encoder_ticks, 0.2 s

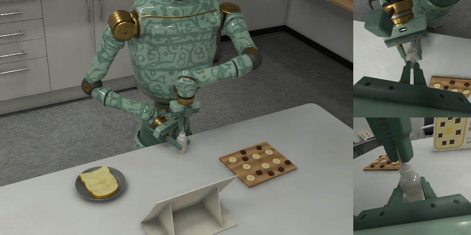R joints -4 28 -39 113 143 22 41, 414 -78 44, 82 48 -31, 51 -86 1, 43. L joints 88 -2 -98 86 110 -97 122, 406 -82 126, -1 -1 -100, -5 100 -1, 9. Torso joints 312. Base. Camera 1805 -694 1176, -77 32 -55, 35 94 6
2006,2368,1602,3333,3675,2300,2520,43,3046,2029,933,3031,3300,939,3436,9,312,0,0,2048

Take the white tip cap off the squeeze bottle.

2005,2366,1603,3330,3674,2295,2522,34,3059,2033,950,3042,3323,913,3449,0,312,0,0,2048
